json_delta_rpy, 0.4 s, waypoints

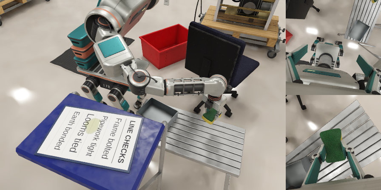R 779 -294 659, 8 26 -96, 90 -42 -4, 45. L 418 -22 1113, 0 0 -100, 0 -100 0, 144. Camera 755 -1162 1556, -29 66 -69, 92 40 0

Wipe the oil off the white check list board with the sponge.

{"right": {"position": {"x": -54.5, "y": -33.3, "z": 116.2}, "rotation": {"roll": -1.7, "pitch": 1.7, "yaw": -10.7}, "grip": 0.30}, "left": {"position": {"x": 0.0, "y": -0.2, "z": -0.2}}}
